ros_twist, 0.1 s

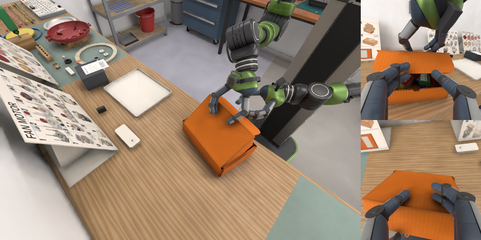R 573 -28 967, 57 9 -81, 16 -99 0, 43, tips 0 -31 145, 12 29 147, -12 30 146. L 473 -14 948, 97 -21 -14, -21 -98 0, 43, tips 0 30 145, 12 -30 147, -12 -29 146. Base. Camera 882 162 1391, -35 -48 -80, -81 59 1

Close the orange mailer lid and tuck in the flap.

right_twist: {linear: {x: -0.013, y: 0.003, z: -0.022}, angular: {x: 0.00, y: 0.00, z: 0.00}}
right_gripper: {position: 0.043}
right_thumb: {thumb_x: 0.000, thumb_y: 0.000, thumb_z: 0.000}
right_index: {index_x: 0.000, index_y: 0.000, index_z: 0.000}
right_middle: {middle_x: 0.000, middle_y: 0.000, middle_z: 0.000}
left_twist: {linear: {x: 0.036, y: -0.005, z: -0.069}, angular: {x: 0.00, y: 0.00, z: 0.00}}
left_gripper: {position: 0.043}
left_thumb: {thumb_x: 0.000, thumb_y: 0.000, thumb_z: 0.000}
left_index: {index_x: 0.000, index_y: 0.000, index_z: 0.000}
left_middle: {middle_x: 0.000, middle_y: 0.000, middle_z: 0.000}
cmd_vel: {linear: {x: 0.000, y: 0.000}, angular: {z: 0.00}}
